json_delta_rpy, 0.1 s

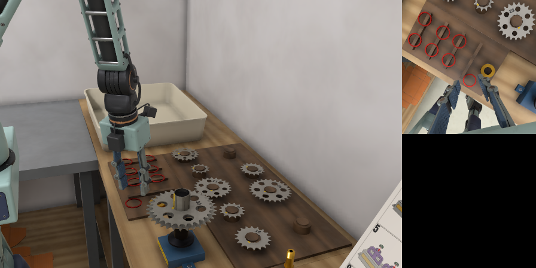R 348 72 66, 11 11 -99, 71 -71 0, 49. Base. Camera 171 -753 574, 36 84 -41, 93 -38 3

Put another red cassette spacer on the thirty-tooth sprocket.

{"arm": {"position": {"x": -0.7, "y": 0.7, "z": -0.4}, "rotation": {"roll": 0.5, "pitch": -1.1, "yaw": 7.2}, "grip": 0.35}}
